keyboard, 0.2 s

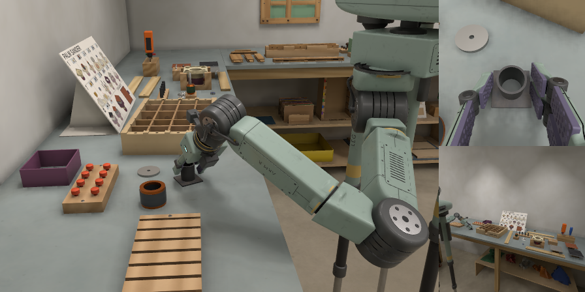R -81 415 887, -34 71 62, 87 -1 49, 47. Base. Camera 455, -1 38 93, 100 1 0

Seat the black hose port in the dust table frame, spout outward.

> x40
